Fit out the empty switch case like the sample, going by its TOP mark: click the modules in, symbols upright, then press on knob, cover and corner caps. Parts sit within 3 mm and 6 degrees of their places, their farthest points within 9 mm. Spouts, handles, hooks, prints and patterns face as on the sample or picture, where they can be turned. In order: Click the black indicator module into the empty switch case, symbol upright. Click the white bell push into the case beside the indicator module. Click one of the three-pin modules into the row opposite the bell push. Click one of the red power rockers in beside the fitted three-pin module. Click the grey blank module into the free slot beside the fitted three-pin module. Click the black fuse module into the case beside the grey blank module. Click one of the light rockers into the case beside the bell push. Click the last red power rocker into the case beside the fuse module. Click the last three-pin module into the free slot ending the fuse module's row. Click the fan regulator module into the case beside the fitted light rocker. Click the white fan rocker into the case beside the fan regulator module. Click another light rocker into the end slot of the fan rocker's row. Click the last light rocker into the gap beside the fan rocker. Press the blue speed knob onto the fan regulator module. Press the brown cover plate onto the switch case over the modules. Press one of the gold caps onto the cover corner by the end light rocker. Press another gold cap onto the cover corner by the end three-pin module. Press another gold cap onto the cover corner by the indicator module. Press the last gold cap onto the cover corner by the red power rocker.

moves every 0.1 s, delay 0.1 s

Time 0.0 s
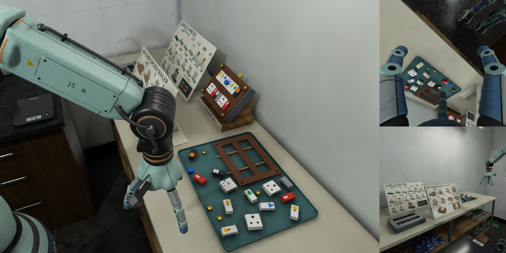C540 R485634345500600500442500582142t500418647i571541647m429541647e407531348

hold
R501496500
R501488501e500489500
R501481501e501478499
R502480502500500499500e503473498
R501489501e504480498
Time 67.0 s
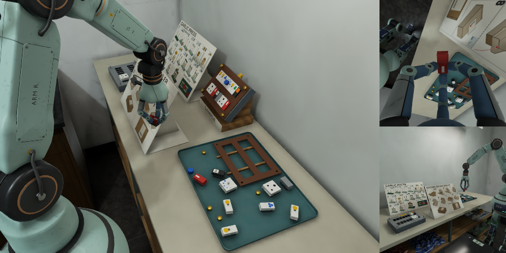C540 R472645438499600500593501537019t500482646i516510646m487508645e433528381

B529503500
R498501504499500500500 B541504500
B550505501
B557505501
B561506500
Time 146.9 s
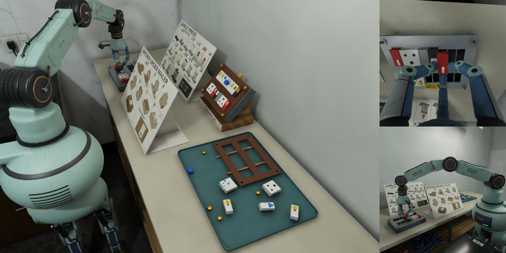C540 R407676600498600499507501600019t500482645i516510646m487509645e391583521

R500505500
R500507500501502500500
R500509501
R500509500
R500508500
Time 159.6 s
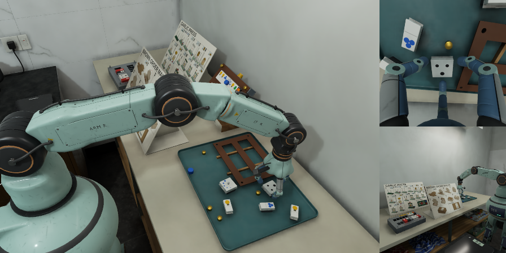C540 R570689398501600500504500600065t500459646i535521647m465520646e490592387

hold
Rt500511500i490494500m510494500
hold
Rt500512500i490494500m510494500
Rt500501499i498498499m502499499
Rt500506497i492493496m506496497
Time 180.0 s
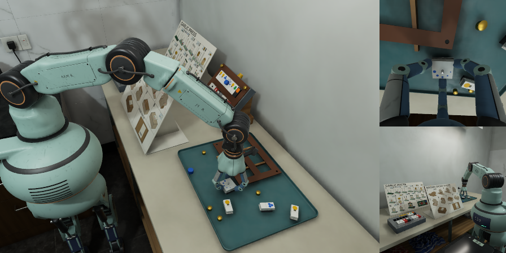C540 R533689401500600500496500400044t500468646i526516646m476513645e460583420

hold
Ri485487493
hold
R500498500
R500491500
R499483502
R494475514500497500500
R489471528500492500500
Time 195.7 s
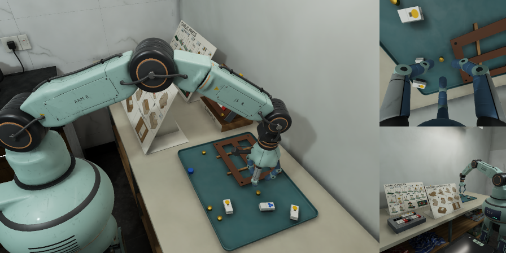C540 R558676393499600500551500586040t500472646i524514647m475514647e480575395

R514508472
R509506484
R504504492
hold
hold
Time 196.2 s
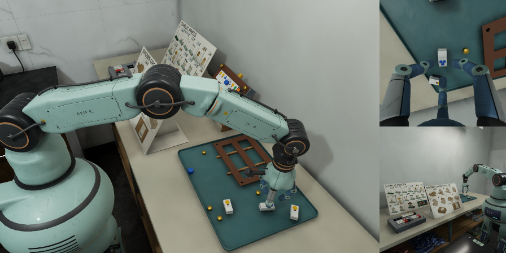C540 R564680379499600501551500586040t500472646i524514647m475514647e483585386

R500499501
hold
hold
hold
R500503500
R500507501499499500500
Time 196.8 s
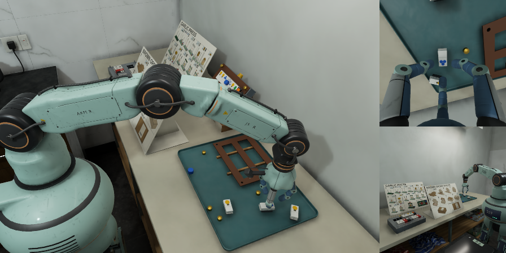C540 R564680379500600500551500586040t500472646i524514647m475514647e483585387

R501512501499498499500
R501516501500497499500
R500516500500498500500
R500514500
R500509500
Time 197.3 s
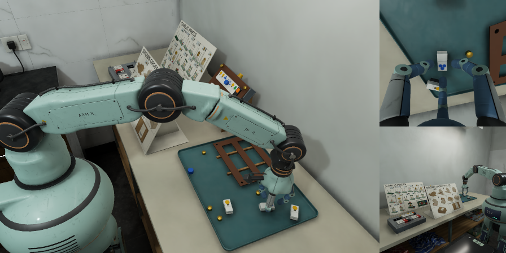C540 R564686380500600500549500587040t500472646i524514647m475514647e484589387

R500506500
hold
hold
Rt500506500i494496500m506497500
Rt500503500i497498499m502499499
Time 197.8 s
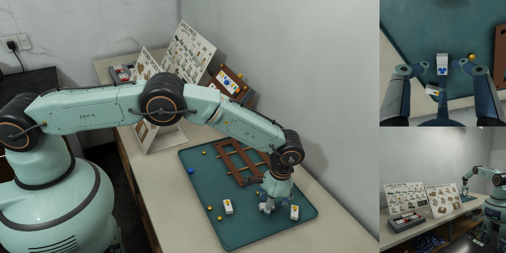C540 R564689380500600499549500587040t500472646i524514647m475514647e485591387

Rt500506498i491495497m508495497
Rt500505500i495497500m505497500
Rm503498501
Rt500500501i500500501m502499501
Rt500502499i496497498m504498498
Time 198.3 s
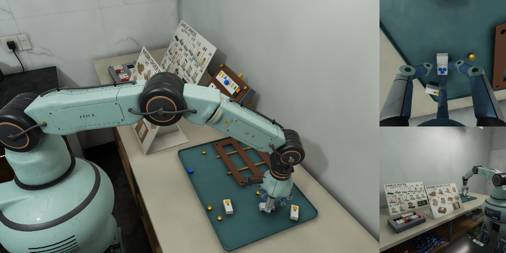C540 R564689380500600499549500587025t500479646i517510647m482510646e485591387

Rt500508496i489493494m510494494
Rt500513494i483490490m516491491
hold
Rm514492493
Rm513493493
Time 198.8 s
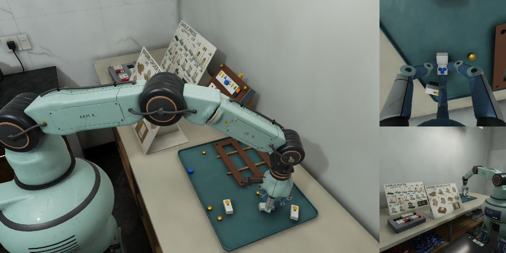C540 R564689380500600499549500587021t500480646i515509645m484509645e485591387

Ri486491492
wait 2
R500492500
R499482502
R495473511
R489470523
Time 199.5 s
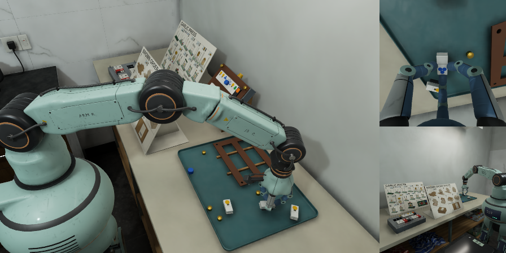C540 R564685380500600499549500587021t500480646i515509645m484509645e484588387

R482475539
R477483553
R475488559
R474490559
R474492559
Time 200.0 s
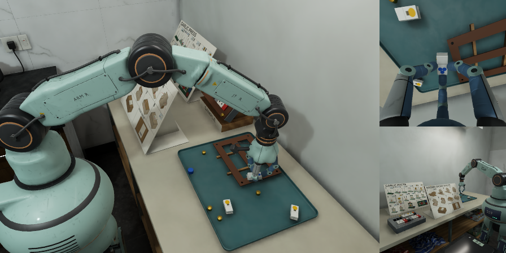C540 R555674402501600499549500587021t500480646i515509645m485509645e477570400

R474492559
R474492559
R474493558
R474493559
R474493559
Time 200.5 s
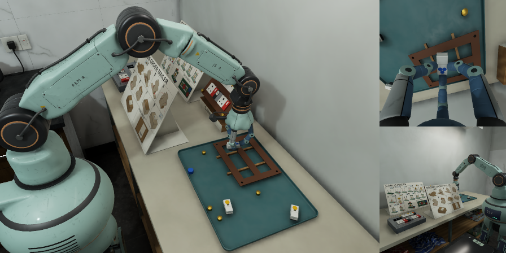C540 R541669435501600499549500587021t500480646i515509645m485509645e468561417

R474493559
R474493560
R474493560
R474494559
R474494559
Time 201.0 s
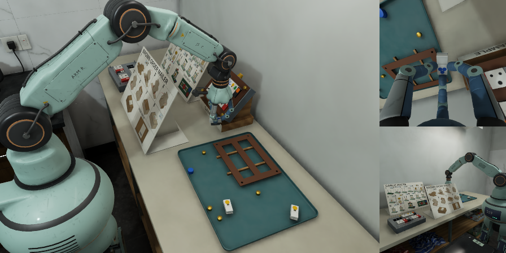C540 R527666467501600499549500587021t500480646i515509645m485509645e459559433

R474494559
R474494559
R475494557
R477495552
R481496543t500512494i487490492m512493494
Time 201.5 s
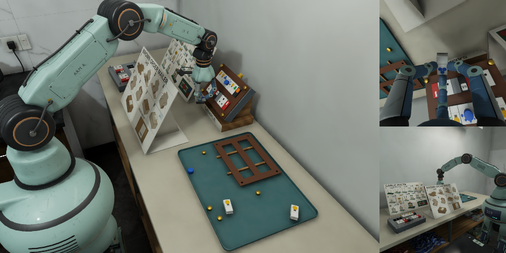C540 R513662500501600499549500587021t500480646i515509645m485509645e452565448

R486497531
R491498520
R497498509
R499500503
hold
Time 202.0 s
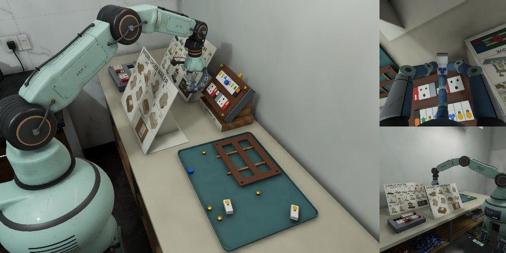C540 R507661515501600499549500587021t500480645i516509645m484509645e449571455

hold
B501500500
B508501500
B520502500
B534504500
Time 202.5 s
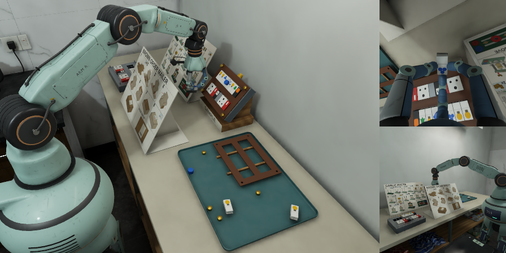C540 R506661516500600500549500587021t500480645i516509645m484509645e448571456

B546505500
B555506500
B560507500
B560507500
B558507500
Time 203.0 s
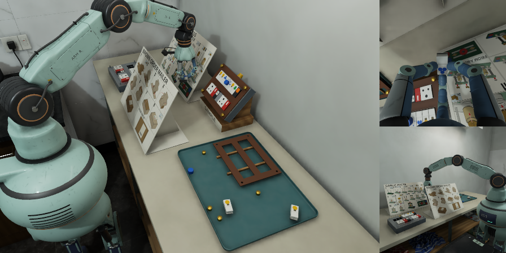C540 R494661542501600500549500587021t500480645i516509645m484509645e438571479

B552506500
B543505500
R501499498 B531503500
B517502500
hold
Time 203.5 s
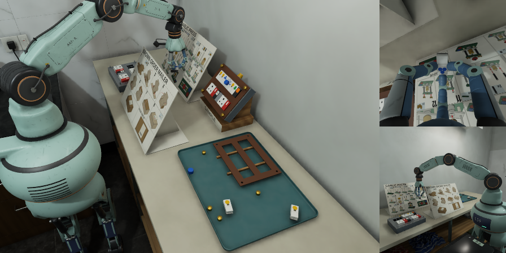C540 R484661564501600499549500587021t500480645i516509645m484509645e427571503

hold
hold
hold
hold
hold
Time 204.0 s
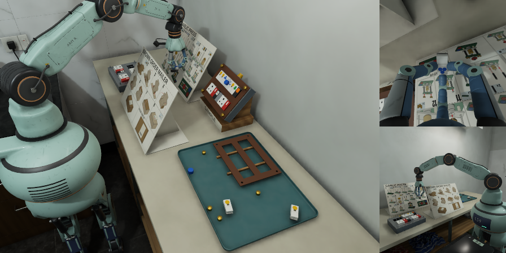C540 R485661564501600500549500587021t500480645i516509645m484509645e426571504

hold
R494500504500499500500
R487501509500498500500
R476503517500497500500
R466504524500495500500
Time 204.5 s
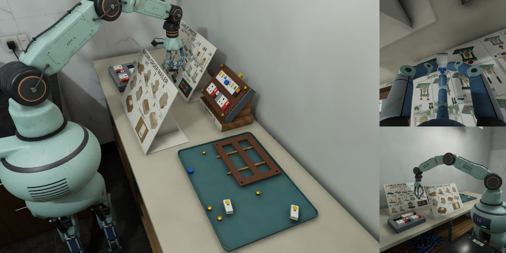C540 R481661566501600500547500588021t500480645i516509645m484509645e425570505

R458505530500491501500
R452506534500489501500
R450508535500488501500
R450509535500487501500
R450509535500487501500i487489492
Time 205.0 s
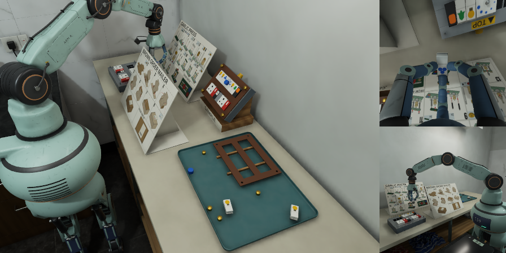C540 R456665584500600499530501595021t500480645i516509645m484509645e414572513

R451510535500488501500
R452512533500489501500
R454514533500490501500
R460515528500493501500
R468515523501496501500
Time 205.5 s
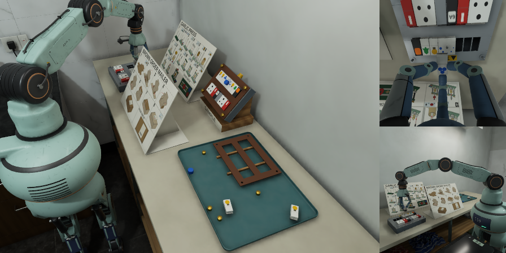C540 R430671602499600498509502600021t500480645i516508645m485509645e402583524

R478512516
R487509509
R494505504
Rm511492494
hold
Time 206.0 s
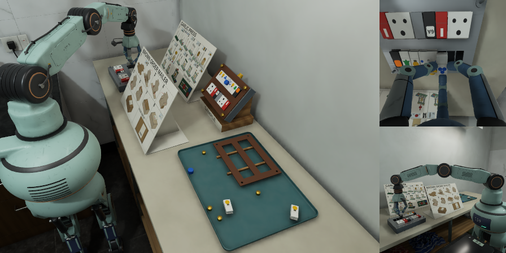C540 R422676608498600499507501600021t500480645i516508645m485509645e397593528

hold
hold
hold
R501501500499500499500
R501503500
R501505501499500499500
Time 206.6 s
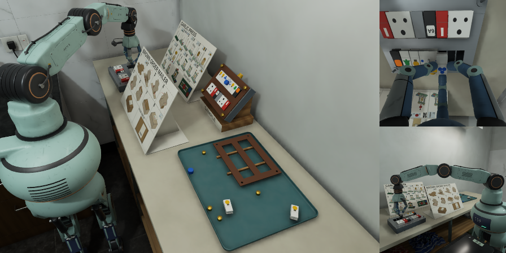C540 R422677608499600498507502600021t500480645i516508645m484508645e397593528

R501506501499500499500
R500509500
R500509500
R500507500
R500505500
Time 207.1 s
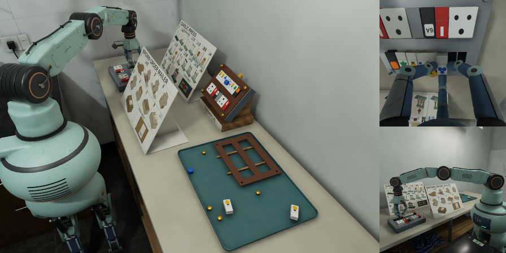C540 R422680608500600497507503600021t500480645i516508645m484508645e397598529

R500503500
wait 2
Rt500506497i493495496m505497497
Rt500499500i499500500m501500500
Rt500498500i502501500m498501500
Rt500497500i503502500m497502500
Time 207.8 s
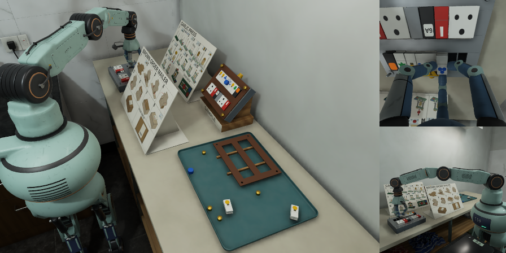C540 R422681608500600497507503600023t500478646i517509646m484509645e397599529

Ri502501500
hold
R500495500i503502500m498501500
R500486500t500499501i503502501m497502501
R498484500500508500500i503502501
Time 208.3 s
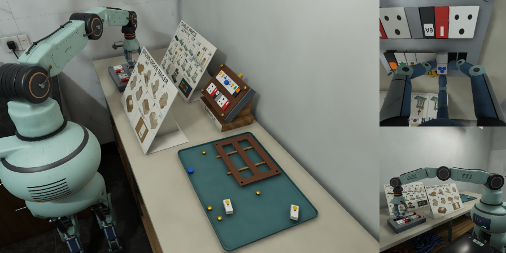C540 R422680608500600497507503600030t500476646i520511646m481511645e397598529

R495491501501521499500t500499501
R493498502501531499500t500503499i496498498m503499499
R492500502502534499500t500515494i481490491m518490492
R494500502502526499500t500504500i496498500m503499501
R497500501501513500500t500500502m499500503
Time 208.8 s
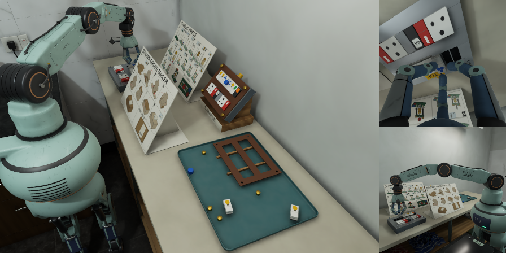C540 R419677609500600500550500587014t500483643i512507642m487507643e395592528

Rt500504499i495497498m505497498
Rt500498501i503501502m498501501
R500502500t500498501i503502502m497502501
R500506500
R500509500
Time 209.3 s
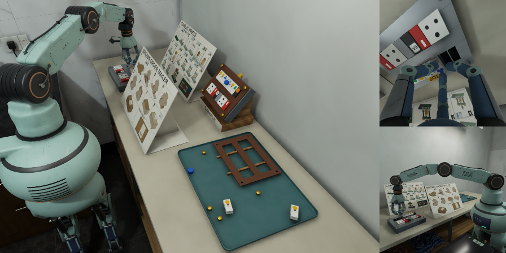C540 R419677609500600500556500583020t500481646i515509646m484509646e395592528

R500510500
R500509500
R500509500
R500508500m499500501
R500511500
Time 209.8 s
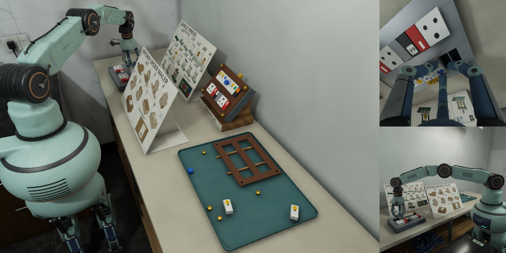C540 R419681609500600500556500583023t500480646i517510647m483510646e395594529

R500514500
R500516500m498500502
R500514501
hold
Rt500499502m497500502
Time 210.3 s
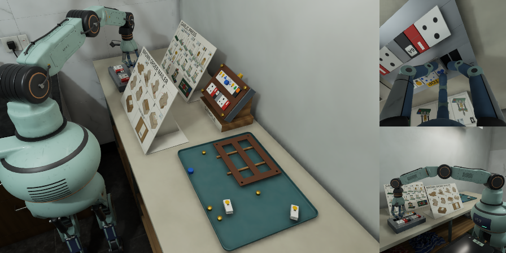C540 R419682609500600500555500583022t500481646i517510647m484510646e395595529

hold
Rm496500503
R500508501t500498502
R500499501
R507486499500499500500m495500502
R520469496
R534459489501498500500t500492499i507504500m493504499
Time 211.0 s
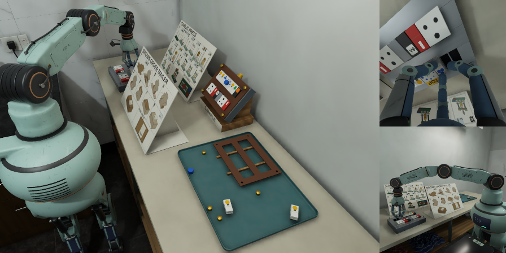C540 R420680609500600499555500584025t500479648i517510647m481510648e396594529

R545462481501497500500t500493499m495504499
R549466475500496500500m497504499
R550469469500496501500m499502499
R547472464500496501500
R545473459500496500500
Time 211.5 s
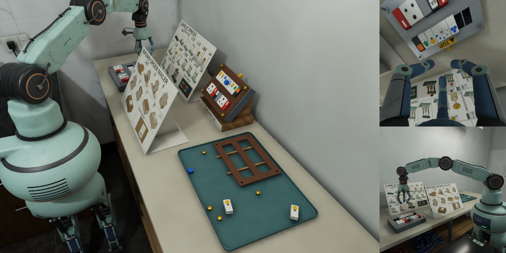C540 R443660598500600501550499587039t500472647i523514647m476514647e406579520

R544475455500496499500
R541477453500495500500
R538480451500495500500
R537481448500495500500
R535483445500495500500
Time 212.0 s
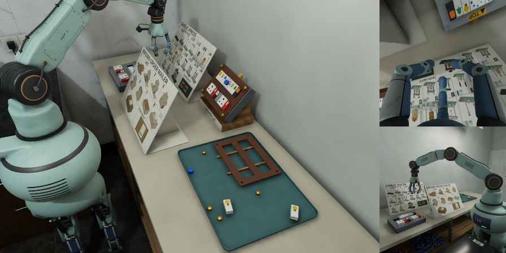C540 R466647574499600502542498591039t500472647i524514647m476514646e415560505

R534486444500495500500
R532489444500494500500
R530491443500494500500
R529492441500494500500
R527494440500494500500
